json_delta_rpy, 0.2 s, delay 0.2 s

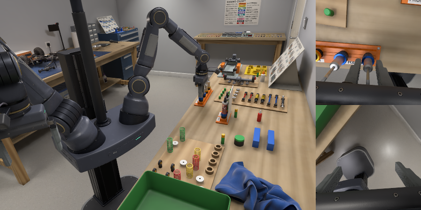R 310 -378 255, 0 1 -100, -39 -92 -1, 110. L 233 521 69, 0 0 -100, 30 -95 0, 30. Base. Camera 854 -449 589, -64 62 -45, 72 69 -7

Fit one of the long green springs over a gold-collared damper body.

{"left": {"position": {"x": -0.3, "y": -0.4, "z": 26.2}}}
